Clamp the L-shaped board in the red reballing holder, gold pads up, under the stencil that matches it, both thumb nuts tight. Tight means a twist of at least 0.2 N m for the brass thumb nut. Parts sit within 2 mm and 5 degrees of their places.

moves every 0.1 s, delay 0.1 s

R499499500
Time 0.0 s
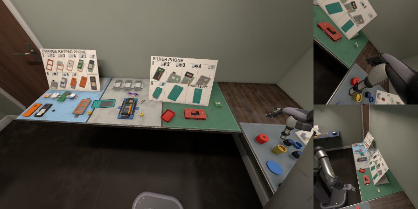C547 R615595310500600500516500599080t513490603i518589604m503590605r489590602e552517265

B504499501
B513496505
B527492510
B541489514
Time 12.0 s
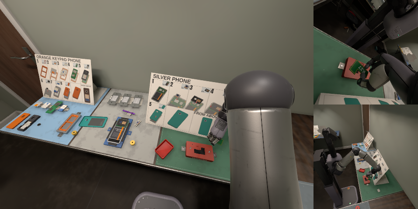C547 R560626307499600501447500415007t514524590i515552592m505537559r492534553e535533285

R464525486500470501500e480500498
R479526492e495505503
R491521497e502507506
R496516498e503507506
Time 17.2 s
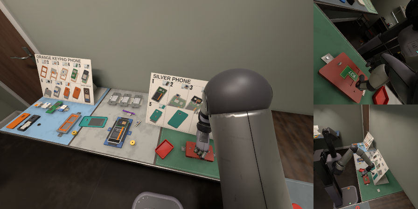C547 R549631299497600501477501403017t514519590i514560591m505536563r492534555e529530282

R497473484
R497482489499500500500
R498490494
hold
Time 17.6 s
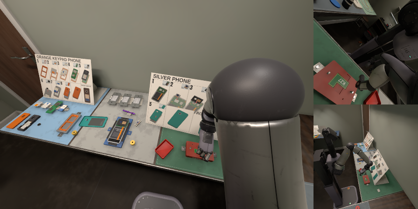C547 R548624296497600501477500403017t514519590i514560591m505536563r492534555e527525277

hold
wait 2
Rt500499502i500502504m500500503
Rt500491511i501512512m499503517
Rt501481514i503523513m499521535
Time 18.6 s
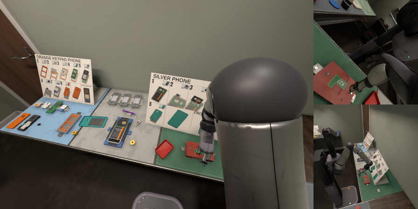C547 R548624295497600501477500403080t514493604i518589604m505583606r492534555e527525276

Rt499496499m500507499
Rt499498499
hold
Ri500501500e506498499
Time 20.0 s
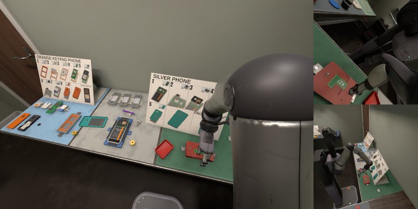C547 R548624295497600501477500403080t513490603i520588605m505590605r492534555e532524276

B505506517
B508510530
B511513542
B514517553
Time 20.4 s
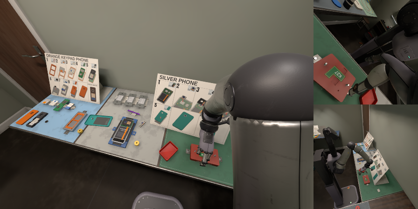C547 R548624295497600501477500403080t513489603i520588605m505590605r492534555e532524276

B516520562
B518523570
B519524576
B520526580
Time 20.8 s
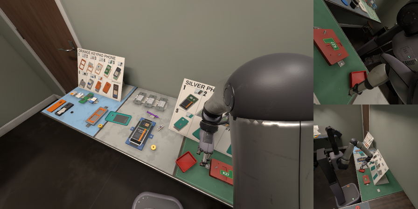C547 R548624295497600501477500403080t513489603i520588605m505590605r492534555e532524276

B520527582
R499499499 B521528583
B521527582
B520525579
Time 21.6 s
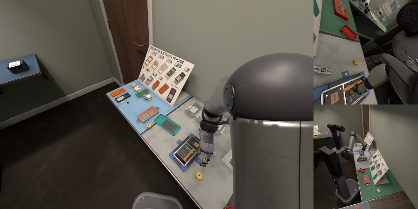C547 R548624295497600500477500403080t513489603i520588605m505590605r492534555e532524276

B510511536
B506507524
B503504511
hold
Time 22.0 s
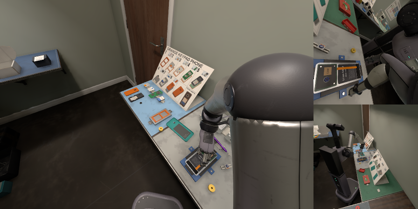C547 R548624295498600500477500403080t513489603i520588605m505590605r492534555e532524275

hold
hold
hold
hold
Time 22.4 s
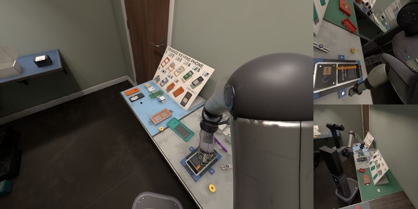C547 R548624295497600501477500403080t513489603i520588605m505590605r492534555e532524276

hold
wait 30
R503500506500507500500t500509502i500495501m500495500
R508501513500515500500i500495501
R516502525500527500500t500508501i500496500m500495500
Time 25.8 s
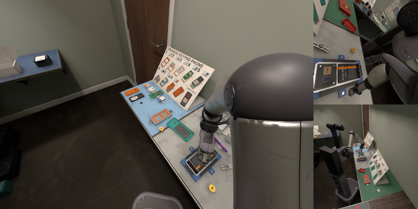C547 R549624296497600501474500403080t513493604i519585606m505587605r492534555e533524277

R522503534500536499500i501500499m500495500e520520521
R526504541500544499500i501502498e524524523
R529504545500548499500m500497500e529525522
R530504547500550499500e535525518
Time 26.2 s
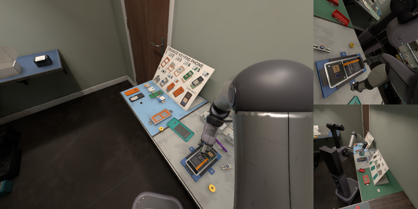C547 R555625306498600501441500419070t513498604i520580607m505582605r492534555e540531283

R531504548500551500500i500500499
R531505548500552500500
R531504549500552500500
R531504549500553499500
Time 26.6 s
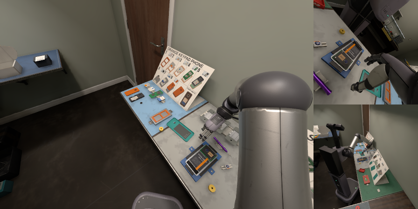C547 R564626321499600501408500461070t513498604i520581605m505581605r492534555e551538287

R531504549500553499500
R530504549500553500500
R530504549500552500500e520517503
R530504549500552500500
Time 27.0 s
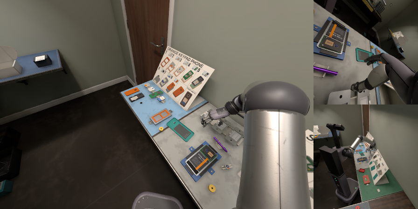C547 R574628335500600500401500514070t513498604i520581605m505581605r492534555e557544289

R530504548500552500500
R529505546501550500500
R526506542501545500500
R520509533501535500500
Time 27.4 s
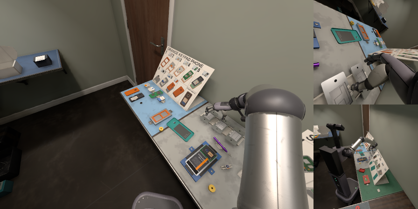C547 R583630350500600499422500562070t513498604i520581605m505581605r492534555e561549291

R513511523501525499500
R507512512501515499500
R503510506
R500507502
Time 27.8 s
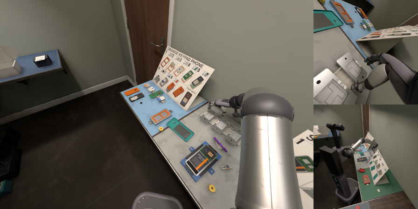C547 R588633357500600500441500581070t513498604i520581605m505581605r492534555e561553292

hold
R499501499500500500500
hold
R499499499
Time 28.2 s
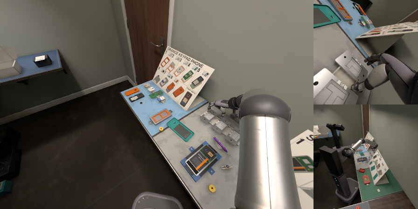C547 R588635357500600500443500582070t513498604i520581605m505581605r492534555e561554292

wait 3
R495502500
R490506501500499500500
R485512503
R483517503500498500500
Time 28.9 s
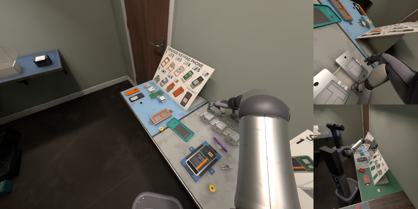C547 R586636358500600500442500582070t513498604i520581605m505581605r492534555e560554293

R486518503
R491517501
R496513500
R498509500
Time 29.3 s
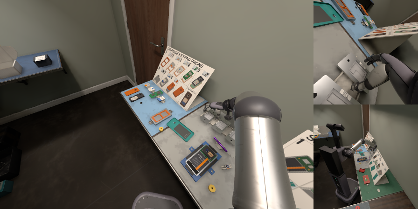C547 R583641359500600500441500581070t513498604i520581605m505581605r492534555e559558294

R499505500
hold
hold
hold
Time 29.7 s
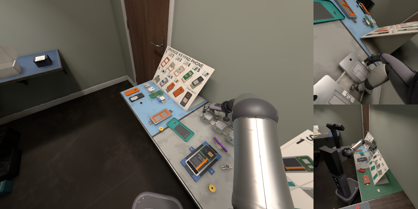C547 R583643359500600500441500581070t513498604i520581605m505581605r492534555e560559294

hold
Rt500506500i500494500m500495500
hold
Rt500506500i500494500m500495500
Rt500506500i500494500m500495500
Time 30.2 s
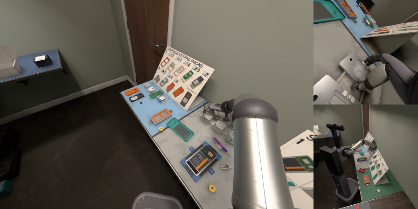C547 R583643359500600500441500581060t513503604i520575605m505576605r492534555e560559294

Rt500506500i500494500m500495500
Ri500499500m500495500
Rt500501500i500499500m501500500
Rt500506500i500496500m500498500r500500499
Rt500512499i499493500m500495499r500500498
Rt501516499i499491500m500493499
R499496499r500500497
R499492499t501516499i499491500m500492499
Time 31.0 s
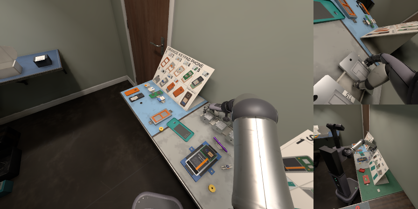C547 R583643359500600500441500581053t513507604i520572605m505573605r492534554e560559294

R499485499r500500498
R498477499r500500498
R498468499e497479494
R499458499r500500498
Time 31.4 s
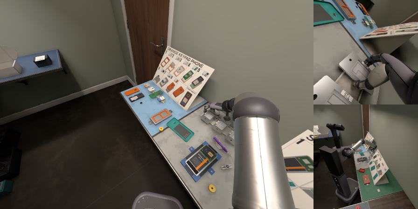C547 R583639359500600500441500581053t513506604i520572605m506572605r492534551e559555293

R499456499
R499459499r500500498
R499470499
R499482499
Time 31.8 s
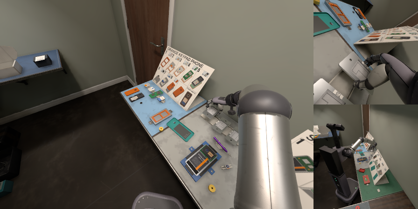C547 R583627359500600500441500581053t513506604i520572605m506572605r492534549e557548291

Rr500501499
hold
hold
hold
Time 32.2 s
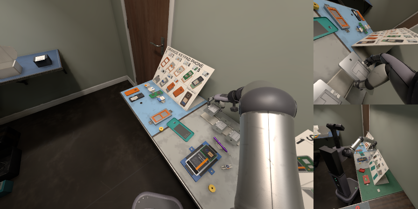C547 R583624359500600500441500581053t513506604i520572605m506572605r492535548e557547291

Ri500491500r500501499 B496499500
B485497500
B470495499
R499496496 B456492498
B446490498
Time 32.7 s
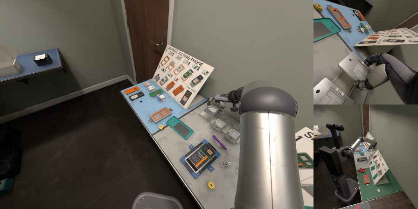C547 R583625357500600499441500581053t513506604i520572606m506572605r492536547e557546286

B442489498
B443490498
B450492498
B462494499
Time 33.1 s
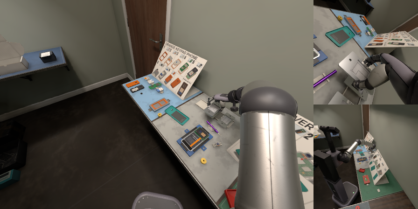C547 R583624359500600500441500581053t513506604i520572606m506572605r492536547e557547289

B478496499
hold
hold
Rt502516499m499493499
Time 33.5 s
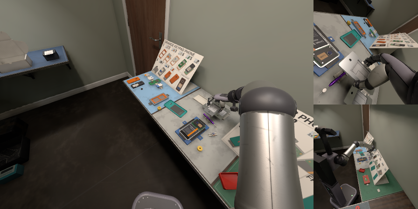C547 R583624359500600500441500581053t513506604i520572606m506572605r492536547e557547292

hold
hold
hold
hold
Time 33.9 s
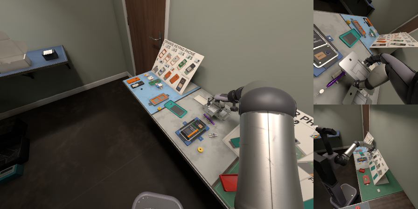C547 R583624359500600500441500581053t513506604i520572606m505572605r492536547e557547291

hold
R497496489500498500500
R495494477500497500500
R493491460500493500500
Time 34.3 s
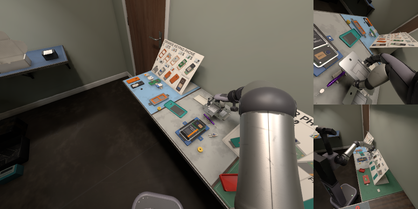C547 R583624357500600500440500580053t513506604i520572606m505572605r492536547e556545290

R493490445500489500500
R498491434499485500500
R503494427499481501500
R509498424499477501500e516476476
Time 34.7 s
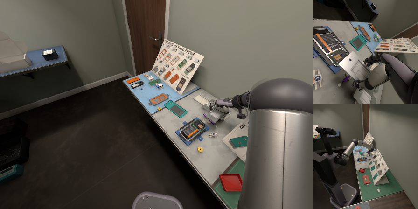C547 R582622342500600500432500573053t513506604i520572606m505572605r492536547e556535284

R513502423499475501500e521482477
R515504423499474501500e522486478
R517505423499473500500e521489480
R517505423499473500500e520492481
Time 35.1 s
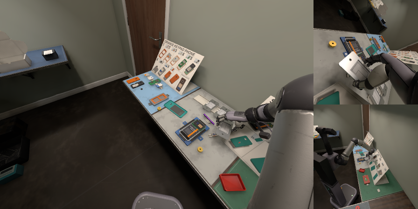C547 R585622319499600499416500554053t513506604i520572606m505572605r492536547e562530277

R517505423499473500500e520493482
R518505423499473500500
R518505423499473501500
R518504423499473501500t500516499
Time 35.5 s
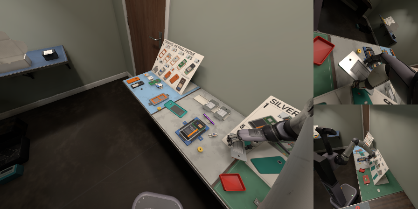C547 R591624297500600499404500529053t514506604i520572606m505572605r492536547e568528272

R518505423499473500500
R518505425499473500500e507507502
R518505427499473500500e501514515
R518505431498473500500e497522526
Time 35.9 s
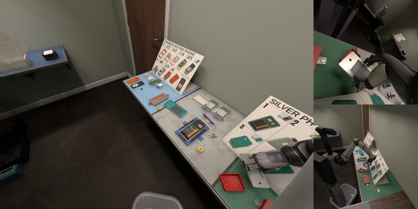C547 R596626274500600499400500501053t513506604i520572606m505572605r492536547e571529271

R519505435498473500500e499524525
R520505440499472499500e502526522
R520505443499472500500e504527520
R519506447499474500500e505529520
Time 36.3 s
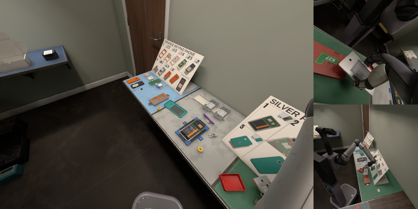C547 R602628255500600499404500474053t513506604i520572606m505572605r492536547e571536277

R517506452499476500500e505530519
R514507462499480499500e504530517
R510508471499485499500e503527515
R506508483e503521510
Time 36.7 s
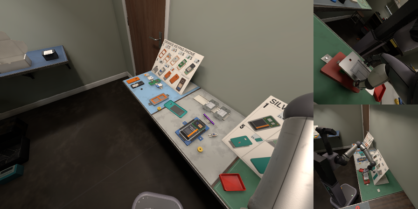C547 R608630241501600498413500451053t513506604i520572606m505572605r492536547e572544282

R502508491
hold
R500503498
R499501499500499500500
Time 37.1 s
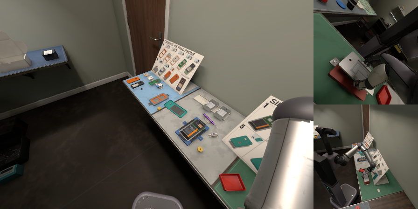C547 R609633238501600498416500446053t513506604i520572606m505572605r492536547e573548284

hold
R499499500
hold
hold
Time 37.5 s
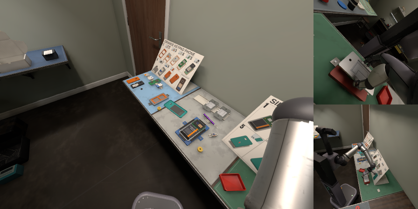C547 R609633237501600498416500446053t513506604i520572606m505572605r492536547e573548284

hold
R499502502499499499500
R498505504
R497508506499498499500
R497508506
R498506504499499499500
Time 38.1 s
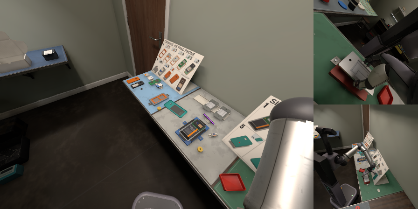C547 R609634239502600497417500445053t513506604i520572606m505572605r492536547e572549285

R498505502
hold
hold
hold
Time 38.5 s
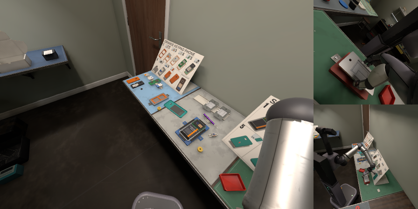C547 R608636239503600496417500444053t513506604i520572606m505572605r492536547e572550286

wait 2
R499500500
R499501500
R499503500
R499504500
R499504500
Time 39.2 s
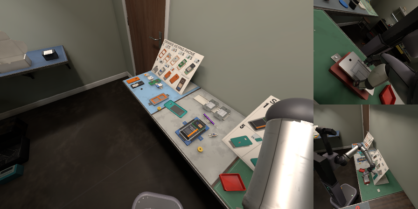C547 R608637239503600496417500444053t513506604i520572606m505572605r492536547e572550286

R499503500t500516499i499491499m501493500
hold
hold
hold
